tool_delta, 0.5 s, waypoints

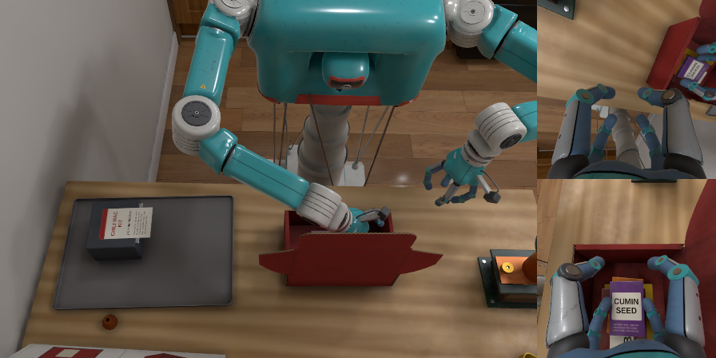R 219 1000 441, 58 81 2, -57 42 -70, 76, tips 0 -47 124, 46 0 124, 0 42 123, -41 0 123. L 381 931 526, -22 97 -10, -42 -19 -89, 45, tips 0 29 123, 29 0 123, 0 -29 123, -29 0 123. Base. Camera 1899, 0 86 51, 100 0 0

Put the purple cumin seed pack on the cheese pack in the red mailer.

R498502502500500500496t500491500i510500500m500497500r506500499 L500500500500500500499t500500500i500500500m500500500r500500500 B500500500
